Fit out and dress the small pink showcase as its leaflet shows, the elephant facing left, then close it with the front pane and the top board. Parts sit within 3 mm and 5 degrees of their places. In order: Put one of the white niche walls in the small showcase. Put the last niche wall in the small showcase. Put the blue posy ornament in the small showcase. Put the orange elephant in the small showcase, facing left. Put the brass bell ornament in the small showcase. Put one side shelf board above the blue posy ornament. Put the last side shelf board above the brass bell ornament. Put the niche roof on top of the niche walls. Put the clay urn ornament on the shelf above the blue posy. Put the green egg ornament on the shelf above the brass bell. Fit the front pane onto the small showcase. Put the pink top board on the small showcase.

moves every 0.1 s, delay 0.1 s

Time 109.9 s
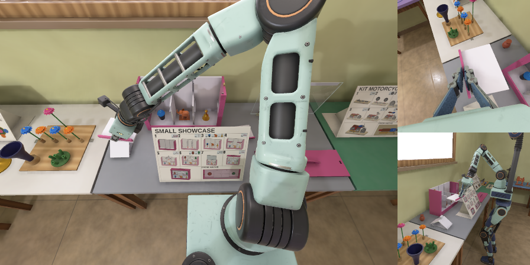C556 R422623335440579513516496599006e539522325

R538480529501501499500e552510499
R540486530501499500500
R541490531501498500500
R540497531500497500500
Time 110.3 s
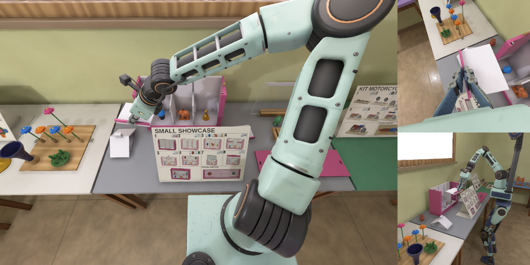C556 R437617346440579514516494599006e556526324

R538504534499496500500
R530513538498494501500
R521521541498492502500
R510527542498493502500
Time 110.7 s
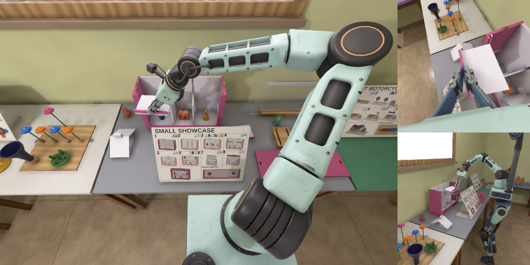C556 R451619362438578508508497600006e575544328

R503530542499495502500
R497530540500497501500
R495528539500498501500
R494524537
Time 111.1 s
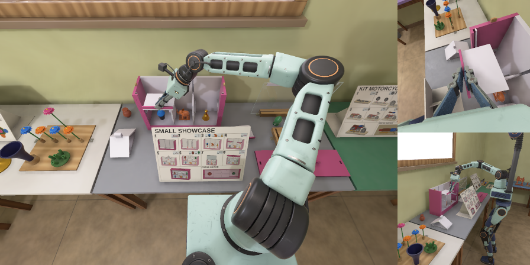C556 R452633382436576500500500600006e574570339

R494521534501500500500
R495515526501500500500
R496510518
R498505510
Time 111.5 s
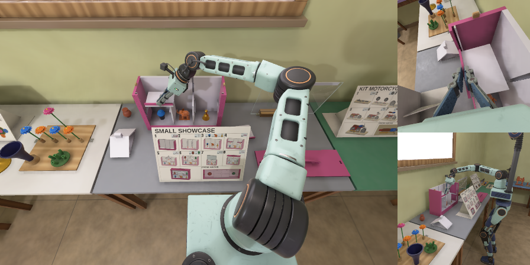C556 R450641394435576499499500600006e567578344

hold
hold
hold
hold
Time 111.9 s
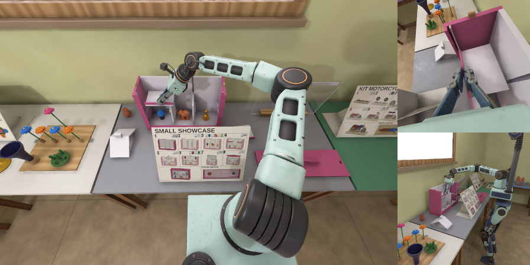C556 R449641395435576500500500600006e566578344

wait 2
R499500500
R497501502
R496501503
R496501503
R496501503
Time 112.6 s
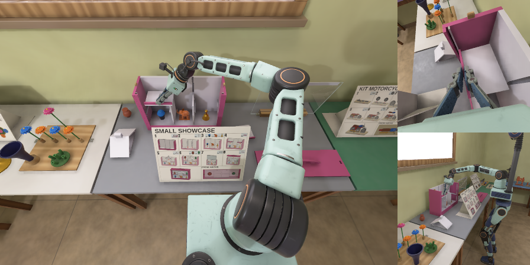C556 R448641396435576500500500600006e565579344

R495501503
R495501502
R495501501
R495502500
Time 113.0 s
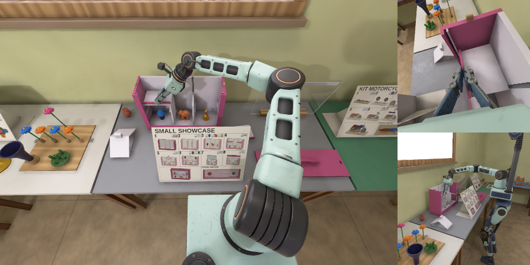C556 R446642397435576500500500600006e562579346

R495502500
R495501500
R496501500
R498503500
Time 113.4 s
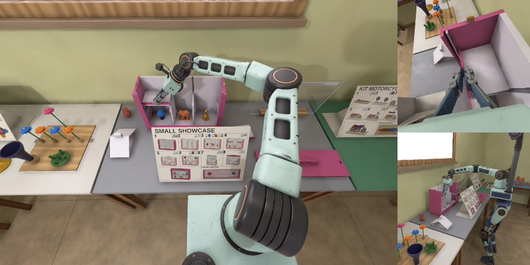C556 R444643397435576500500500600006e561579346

R500504500
R501505500
R501505500
R500505500
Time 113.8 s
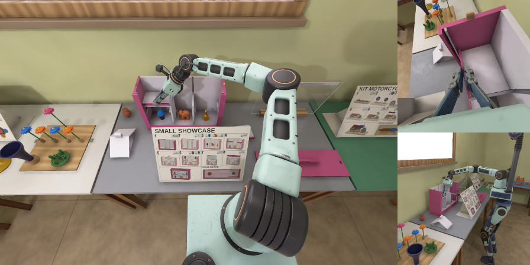C556 R444645397435576500500500600006e561580346

R500505500
R500505500
R500506500
R500506500
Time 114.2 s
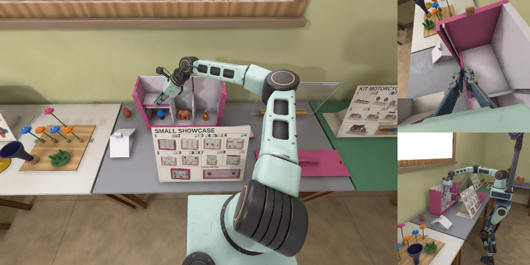C556 R444647397435576500500500600006e561582346

R500506500
R500505500
R500505500
R500505500
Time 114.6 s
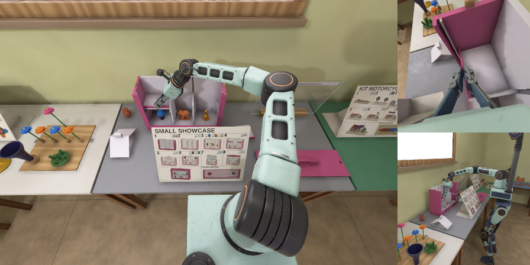C556 R444650397435576500500500600006e560583347

R500505500
R500505500
R500505500
R500505500
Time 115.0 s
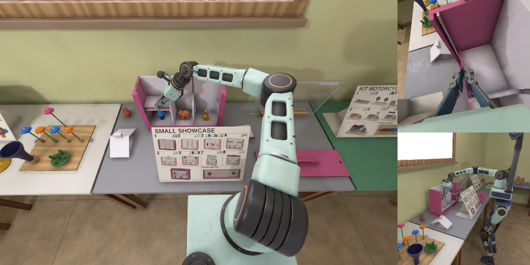C556 R444652397435576500500500600006e560584347

R500505500
R500506500
R501506500
R501506500
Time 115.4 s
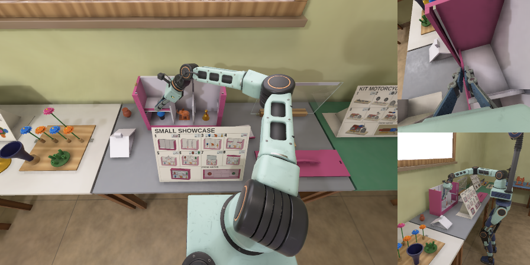C556 R444655397435576500500500600006e560586347

R500505500
R500504500
R500504500
R500504500
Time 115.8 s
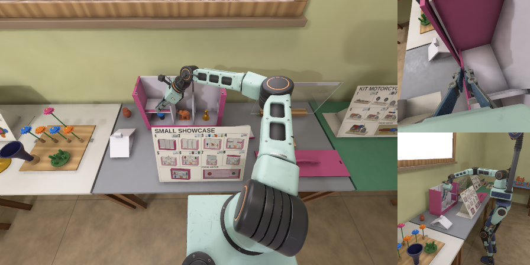C556 R444657397435576500500500600006e560587347

R500504500
R500506500
R500500500
hold
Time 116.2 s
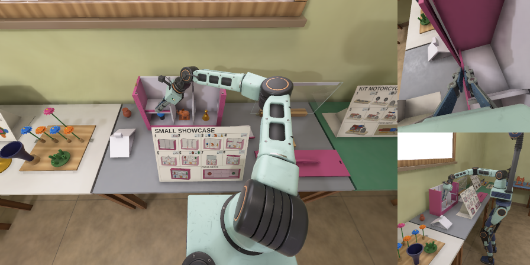C556 R443658397435576500500499600006e560588347

hold
hold
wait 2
R500500500500500499511
hold
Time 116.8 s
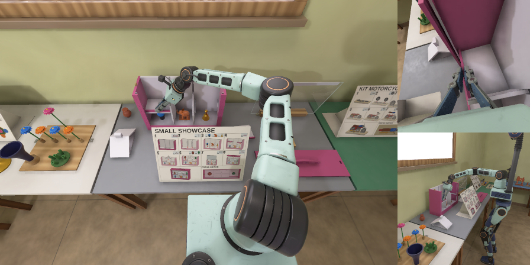C556 R444657397435576500500500600006e560588347

hold
hold
R501496500
R504487500
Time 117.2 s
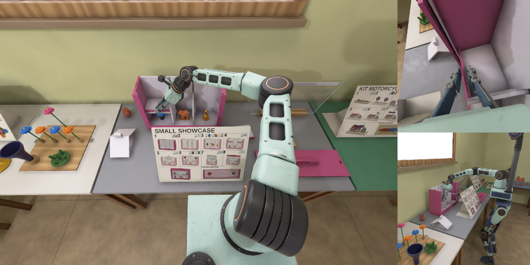C556 R444657397436577500500500600017e559587347

R511477500501502500500
R522473500503508500500
R532471500505513500500
R537471500505516500500
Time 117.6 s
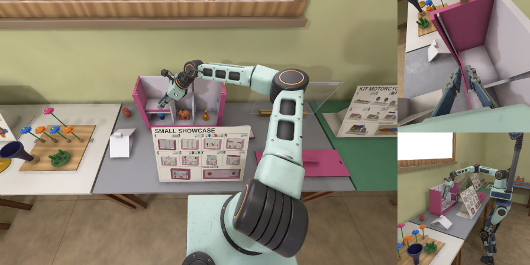C556 R451647397436577508508496600017e566580344

R539471501504517500500
R541470501504518499500
R543470501504518499500
R543472501503518499500
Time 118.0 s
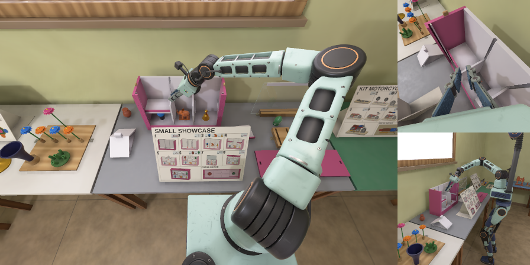C556 R468634397442575530534489593017e579557333

R544473503503518499500
R545473504503518499500
R547474504502518499500e498458461
R547476505502518499500e498466463
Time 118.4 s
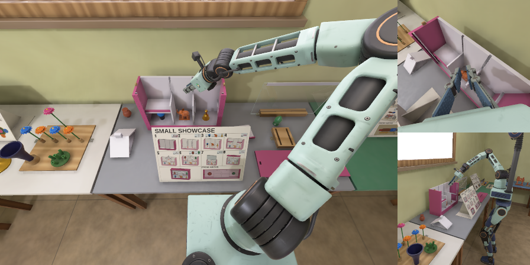C556 R491621398455574550561484578017e580528311

R548478507501518499500e495470466
R549480508501518499500e493474470
R550484509501518499500e493479474
R550488509500518500500
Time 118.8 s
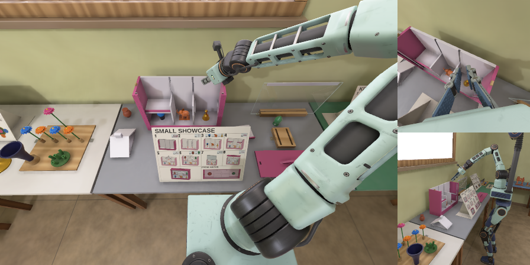C556 R513613401472573562579482558017e578517297

R547493509499518500500
R545498509499519500500
R541502507499519501500
R536505504499518502500e494497498
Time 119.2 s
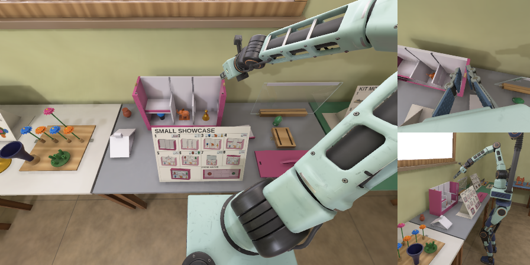C556 R532611405489574566593484534017e574512293

R532509501499518502500e498500502
R527512499499518502500e499502506
R522515497498518502500e500504508
R519517495498518503500e501505510
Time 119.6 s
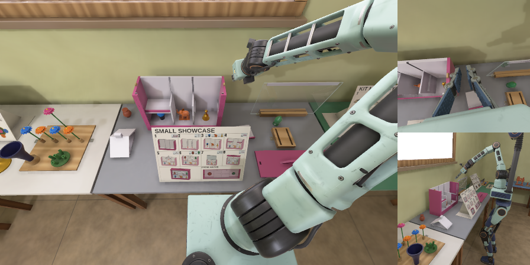C556 R543615405502575566599488511017e574513293

R517517493498518503500e501506511
R514518491497518503500
R511520490497518503500
R509520489497518503500
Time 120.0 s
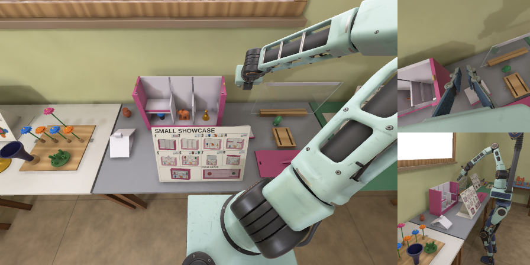C556 R550623402515578561599493484017e575515298

R508520488497518504500
R506520487497518504500
R505521486497518503500
R504522486497518503500e502513517
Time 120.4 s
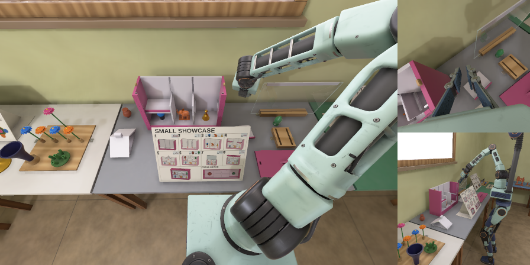C556 R554632397526582552591497458017e574518304

R504522486497518503500
R504522485497518504500
R502522485498518504500
R502523484498518504500
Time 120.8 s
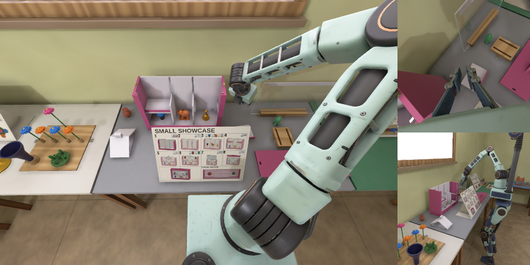C556 R556642390534585540576500435017e575524311

R502523485497517504500
R502524484497517504500
R501525484498518503500e503518515
R500526484498518503500
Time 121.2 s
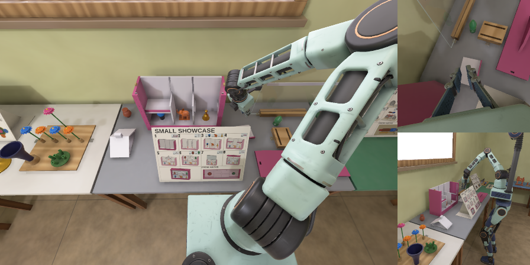C556 R556652383538588527556501417017e575530317

R500527484498518504500
R501528483498518504500
R501531483498517503500
R501533485498516503500
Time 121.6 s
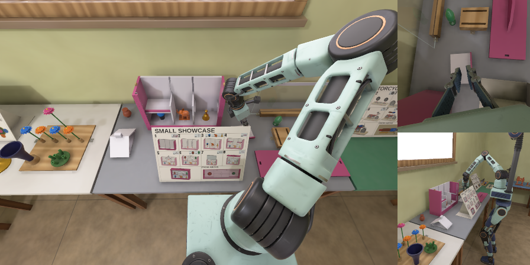C556 R557665376539591514531501405017e576538324

R501531487499514503500e507524511
R503526492500509502500
R503518496500504501500
R501508499
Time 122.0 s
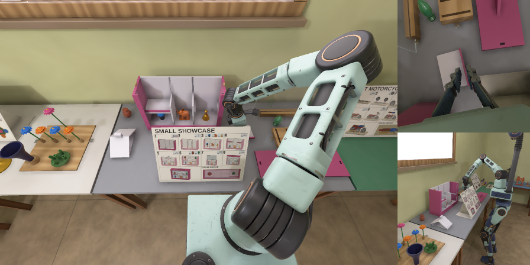C556 R557677371537593505514500401017e578548329

hold
hold
hold
hold
R502510501500500500511
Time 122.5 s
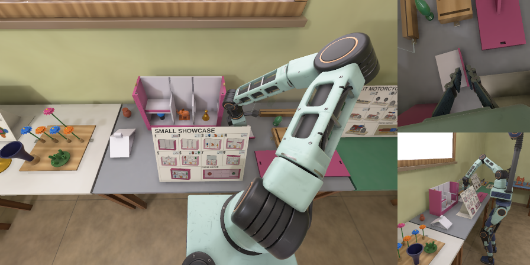C556 R558679371537593505514500401017e578550330

R504520502
R505524503499499500500
R505521502
R504519501
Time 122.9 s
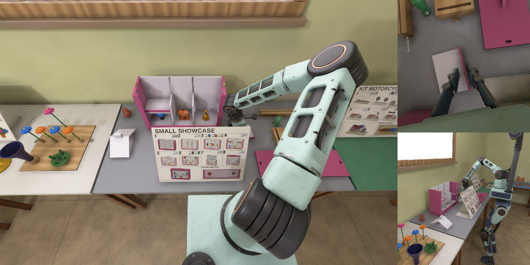C556 R560688372537593504514499401028e578556333

R504515501e503513503
R502509500
hold
hold
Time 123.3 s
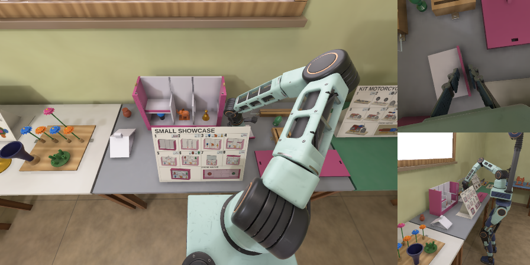C556 R561692372537593505515499401028e579560334

hold
hold
R500500500500500500472
hold
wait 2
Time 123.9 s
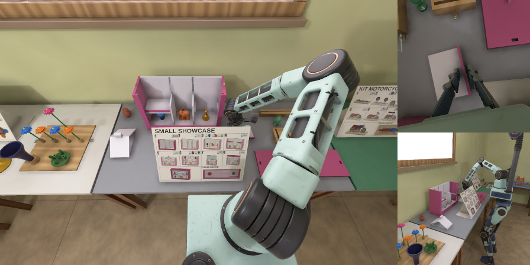C556 R561692372537593505515499401019e579560334

hold
hold
R500494500
R500484500
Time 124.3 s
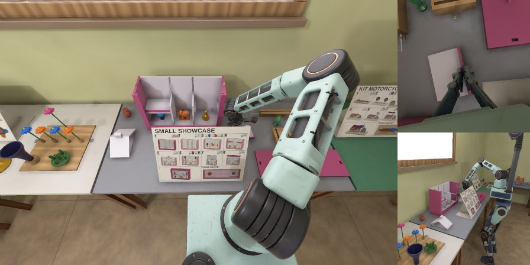C556 R561692372537593505515499401006e579559333

R500471500
R500459500
R500451500e502465480
R500447499e502465477
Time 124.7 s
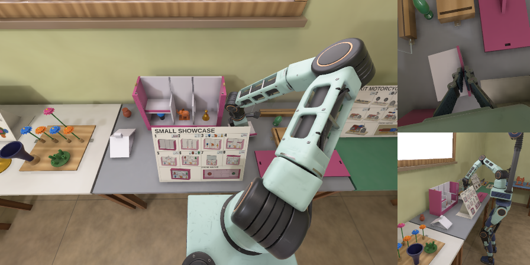C556 R561680372537593505515500401006e579550329

R500447498e500464475
R501447497e497464474
R501448495500501500500e496465472
R502446494e496466469
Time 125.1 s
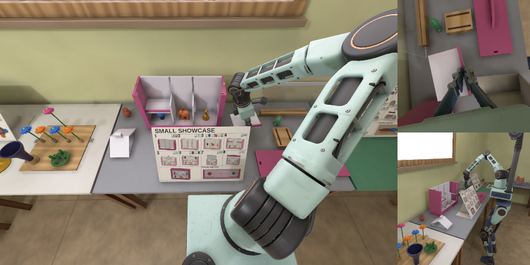C556 R561654371537593505515500401006e579530315

R502448491
R502449488499500501500
R503450483e492470461
R504452477499501500500e490472458
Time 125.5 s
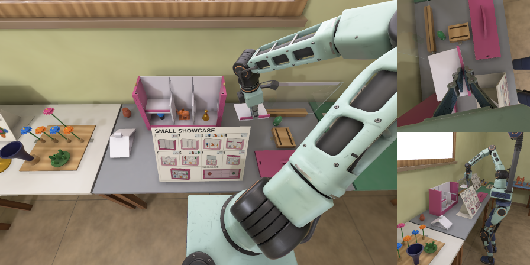C556 R561634367537593505515500401006e576519303

R502459471e486473456
R499470466
R497480467500500499500
R496488474
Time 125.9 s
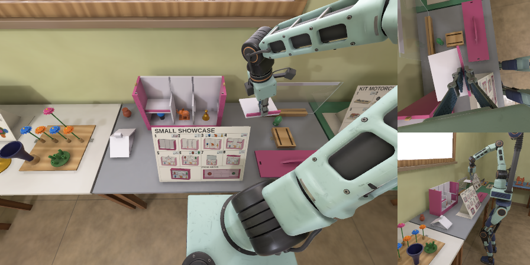C556 R562616355537593505514500401006e570507283

R497494484
hold
hold
hold
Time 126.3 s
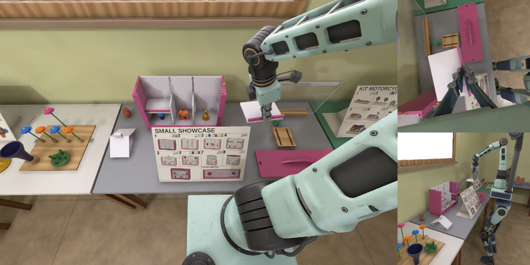C556 R561613347537593505514499401006e565503275

hold
B500501500
R500500500 B500504500
B500509500
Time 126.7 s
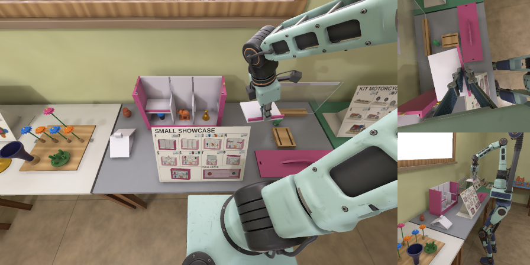C556 R561613347537593505514499401006e565503275

B500515500
B500519500
B500523500
B500526500
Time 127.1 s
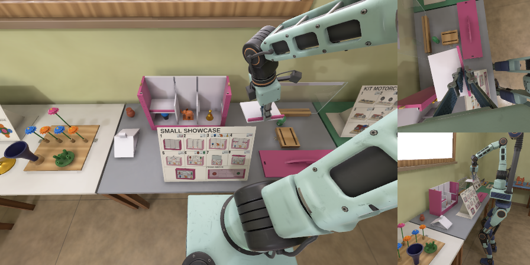C556 R561613347537593505514499401006e565503275

B501530500
B501532500
B500535499
B500536499
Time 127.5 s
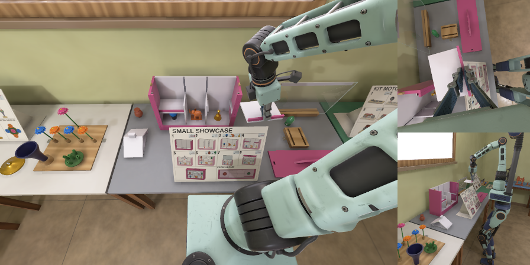C556 R561613347537593505514499401006e567503275

B500536500
B500536500
B501536500
B501535500
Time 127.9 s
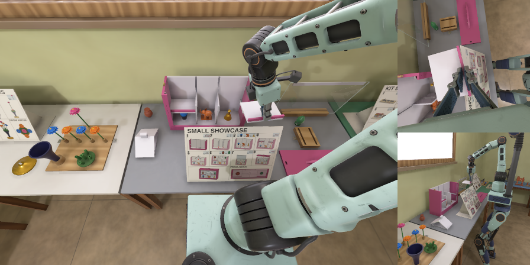C556 R561613347537593505514499401006e567503275

B500533500
B500530500
B500527500
B500524500
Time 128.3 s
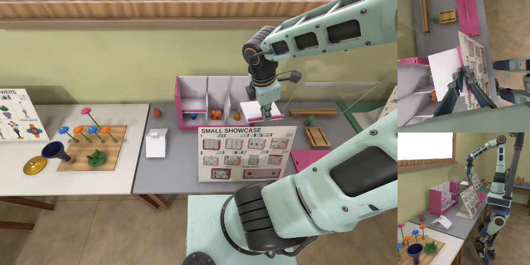C556 R561613347537593505514499401006e566503275

B500520499
B500515499
B500510500
B500506500
